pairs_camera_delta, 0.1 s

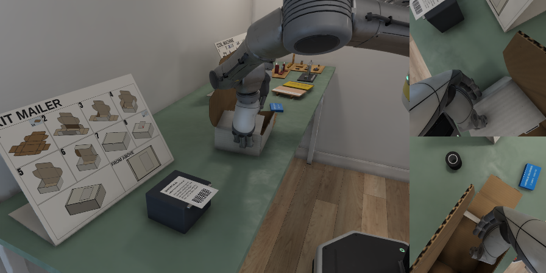R 170 -117 1138, -40 82 -42, 21 53 82, 27, tips 15 29 134, 25 71 135, 6 73 135, -11 73 132. L 131 -16 969, 28 29 91, 25 -94 23, 44, tips 13 -19 134, 25 -78 135, 6 -79 135, -12 -80 131. Base. Camera 1282, 0 -89 -45

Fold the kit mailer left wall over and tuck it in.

R: position x=+3 y=+12 z=+10 rotation rx=-0.7 ry=-0.6 rz=-0.3 grip=+13 thumb thumb_x=+0 thumb_y=+0 thumb_z=+0 index index_x=+6 index_y=+26 index_z=+1 middle middle_x=+1 middle_y=+1 middle_z=+0 ring ring_x=-4 ring_y=+25 ring_z=+2 | L: position x=+0 y=+1 z=+7 rotation rx=-5.4 ry=-0.9 rz=+1.8 grip=-29 thumb thumb_x=+2 thumb_y=-24 thumb_z=-5 index index_x=-1 index_y=+12 index_z=-3 middle middle_x=+0 middle_y=+7 middle_z=-2 ring ring_x=+0 ring_y=+0 ring_z=+0 | base forward=+0 left=+0 turn_left=+0.0
